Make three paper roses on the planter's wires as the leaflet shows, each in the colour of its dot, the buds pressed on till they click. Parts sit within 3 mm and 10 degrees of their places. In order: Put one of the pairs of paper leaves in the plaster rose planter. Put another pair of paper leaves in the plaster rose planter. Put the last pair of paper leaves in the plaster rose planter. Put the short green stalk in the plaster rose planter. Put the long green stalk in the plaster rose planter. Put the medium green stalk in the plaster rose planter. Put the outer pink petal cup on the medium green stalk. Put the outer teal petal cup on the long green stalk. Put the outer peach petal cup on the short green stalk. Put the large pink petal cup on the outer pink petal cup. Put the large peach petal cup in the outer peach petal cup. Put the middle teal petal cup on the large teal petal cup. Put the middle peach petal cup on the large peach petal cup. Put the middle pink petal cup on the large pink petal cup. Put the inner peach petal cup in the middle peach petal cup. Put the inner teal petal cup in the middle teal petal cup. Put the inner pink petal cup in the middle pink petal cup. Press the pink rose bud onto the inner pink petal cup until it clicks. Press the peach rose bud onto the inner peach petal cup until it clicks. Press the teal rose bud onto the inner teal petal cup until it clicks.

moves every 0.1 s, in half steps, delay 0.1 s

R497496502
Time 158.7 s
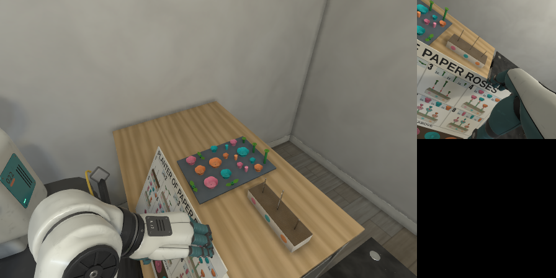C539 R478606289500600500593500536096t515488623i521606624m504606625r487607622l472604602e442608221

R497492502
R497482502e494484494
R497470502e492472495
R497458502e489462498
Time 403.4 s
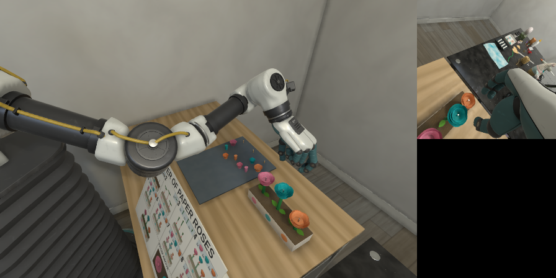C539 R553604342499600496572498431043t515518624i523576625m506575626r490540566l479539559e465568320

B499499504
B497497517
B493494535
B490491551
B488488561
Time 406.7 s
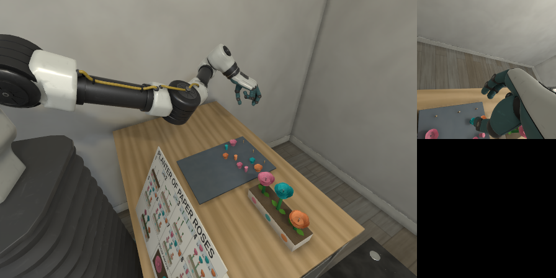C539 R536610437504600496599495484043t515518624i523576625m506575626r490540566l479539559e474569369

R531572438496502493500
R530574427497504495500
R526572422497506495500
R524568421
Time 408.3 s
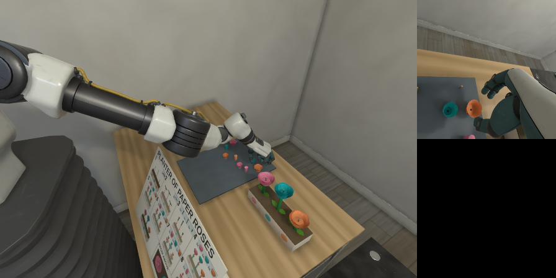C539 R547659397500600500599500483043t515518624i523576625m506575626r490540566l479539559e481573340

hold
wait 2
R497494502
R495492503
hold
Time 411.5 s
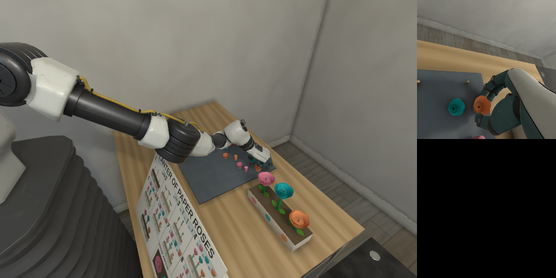C539 R547666397500600500599500483030t515524624i524570626m506568625r490541562l478540556e473582345

R506440525494506494500t499502500
R504420544491508494500i500499500m500499500r500500501l501500501
R496410557490510495500t500501500
R483404567492512495500r500500502l500499501
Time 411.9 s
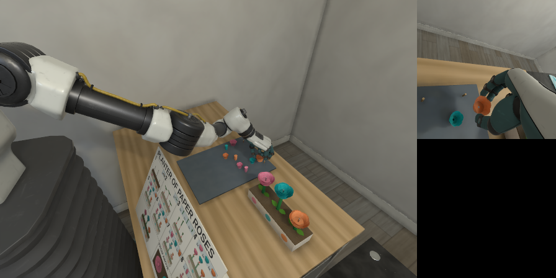C539 R548654403503600495598496479030t514524625i524570626m506568626r490541563l479540557e476578347

R468408570498512497500l500499501
R459412571502512499500
R455418567504512500500m500500499l500500501
R449418565506512501500
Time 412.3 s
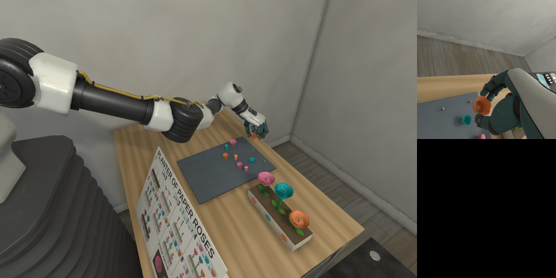C539 R543636418505600494595494470031t515524625i524570626m506568626r490541564l479539558e476575357

R445416559508514502500
R444418550509518504500
R445420537507520503500r500499501
R452434521503518505500
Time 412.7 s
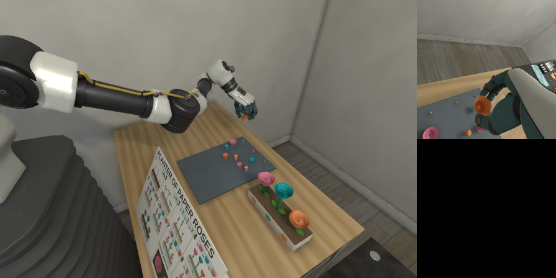C539 R532619431503600499591497459031t515524625i524570626m506569625r490541564l478539558e473573365

R462452507500514504500
R474468500499510503500
R485482498501506502500
R491490496
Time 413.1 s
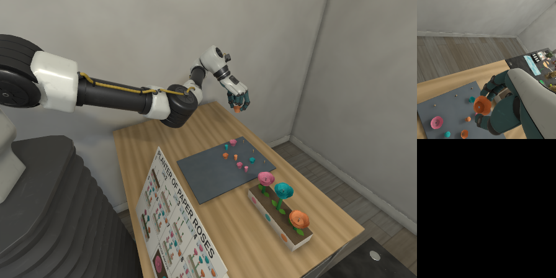C539 R525611433501600500587499451031t515524625i524570626m506569625r491540565l478539558e472572369

hold
hold
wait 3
R500498496
hold
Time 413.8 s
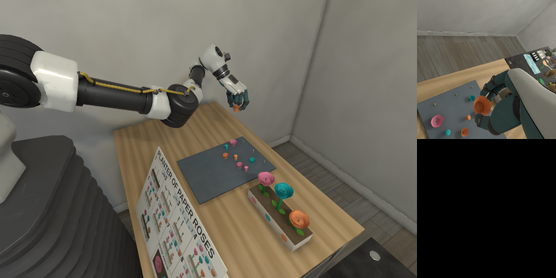C539 R524610433500600500587500450031t515524625i524570626m506569625r491540565l478539558e472571369

hold
hold
B500500499
B499502489
B499505472
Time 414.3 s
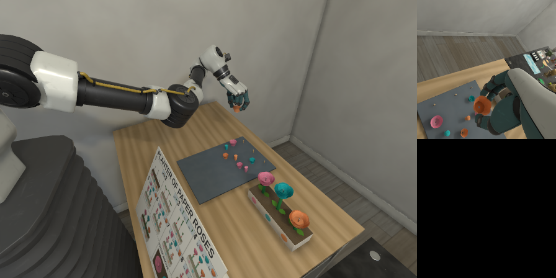C539 R525611432500600500587500450031t515524625i524570626m506569625r491540565l478539558e472571369

R496494493 B498508457
B498508453
B498507462
B499504480
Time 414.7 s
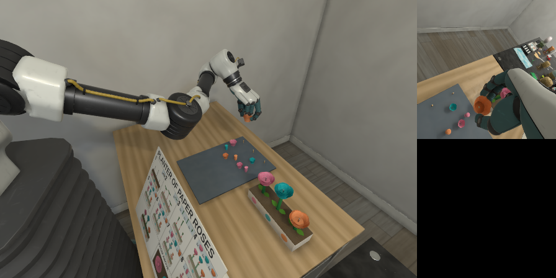C539 R533610413500600500581500441031t515524625i524570626m506569625r491540565l478539558e475571355

B499501489
B499501480
B498503462
B497505447
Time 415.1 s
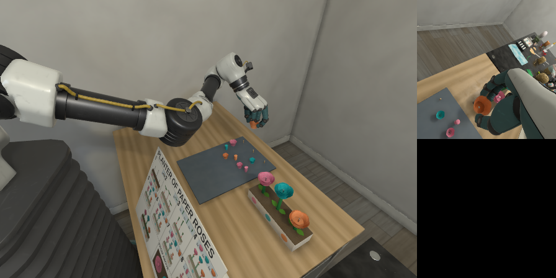C539 R539611400500600500576500435031t515524625i524570626m506569625r491540565l478539558e476571348

B496507438
B496507435
B496507436
B497505444
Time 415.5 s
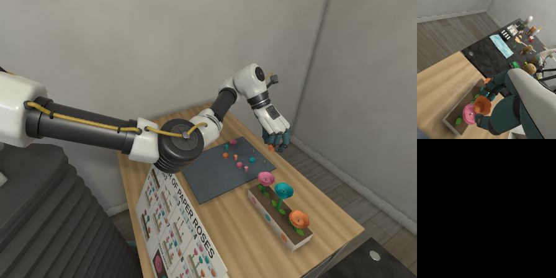C539 R547610364500600500563500422031t515524625i524570626m506569625r491540565l478539558e477571326

R499500503 B498504457
B499503472
hold
hold
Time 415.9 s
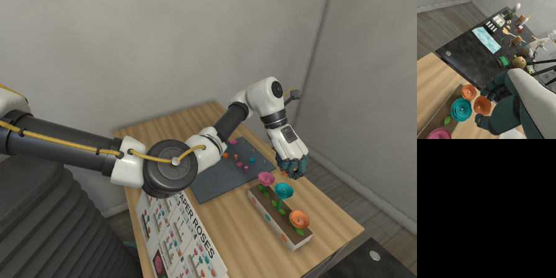C539 R550610342500600500554500416031t515524625i524570626m506569625r491540565l478539558e475571310

hold
hold
hold
R501498490500498500500
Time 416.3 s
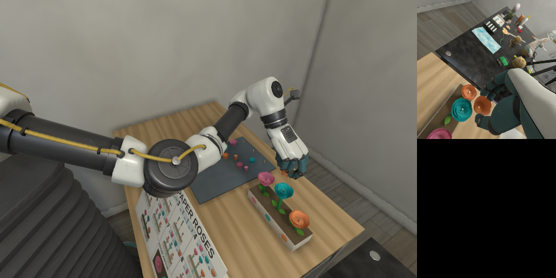C539 R550611343500600500554500416031t515524625i524570626m506569625r491540565l478539558e475571310

R508502483500494500500
R521510466500486500500
R530518450500482500500
R536532437500480500500
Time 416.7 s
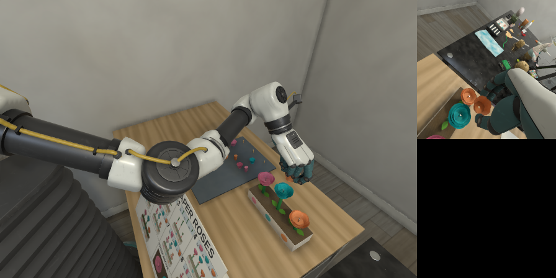C539 R554613338500600500560500420031t515524625i524570626m506569625r491540565l478539558e476569306

R535546435500480500500
R527554445500484500500
R517554463502488499500
R505544482
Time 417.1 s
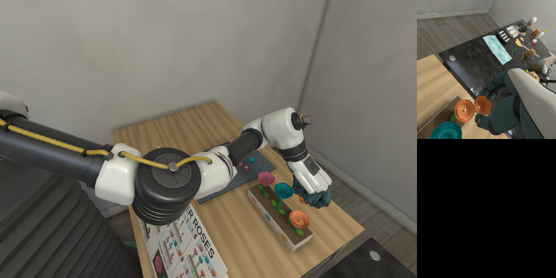C539 R561623326499600500569501428031t515524625i524570626m506569625r491540565l478539558e477565296

R498530494499498498500
R494518499
R494508499
R496502500
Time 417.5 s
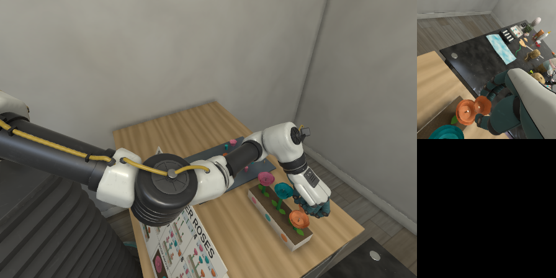C539 R562630324500600500571500429031t515524625i524570626m506569625r491540565l478539558e475569297

hold
hold
hold
R494504499501500497500
R494516502501500494500
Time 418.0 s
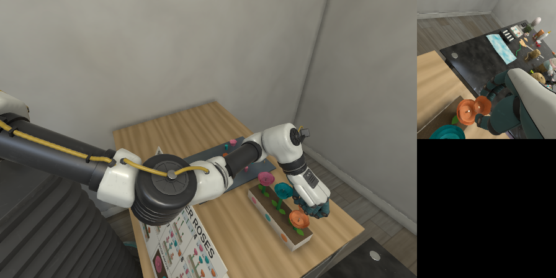C539 R562631324500600500571500429031t515524625i524570626m506569625r491540565l478539558e475570298

R494534502
R494542502501500497500
R494538502501500497500
R496524500
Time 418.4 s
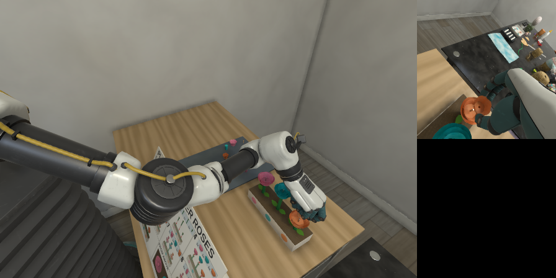C539 R561638325502600501571499429031t515524625i524570626m506569625r491540565l478539558e472575300

R496510498
R495504496
R495500496
R495502496
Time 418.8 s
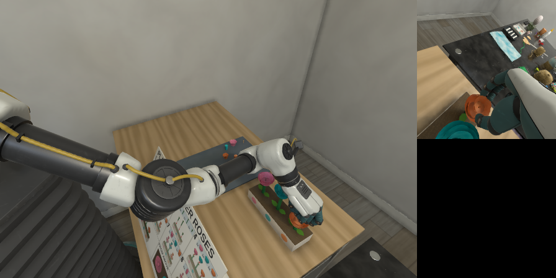C539 R561642325503600501571498429031t515524625i524570626m506569625r491540565l478539558e471577302

R496504498
R496504500
R497500502m500500501
hold
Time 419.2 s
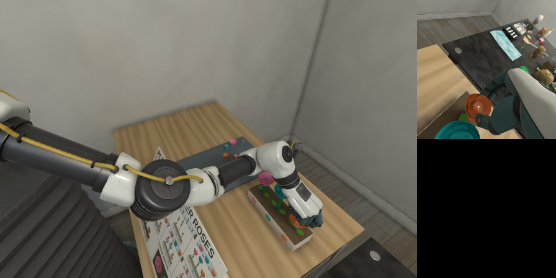C539 R561643324503600501571498429030t515524624i524570626m506569625r491540565l478539558e470578303

hold
hold
hold
hold
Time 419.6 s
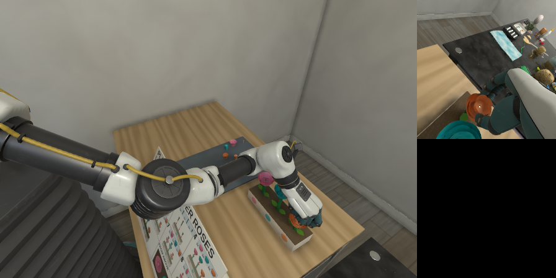C539 R561644324503600501571498429030t515525624i524570626m506569626r491540565l478539558e470578304

Rt500499500i500501500m500502500l500500501
Rt500496500i500504500m500505500
Rt500494500i500506500m500506500r500500501
Rt500495500m500505500
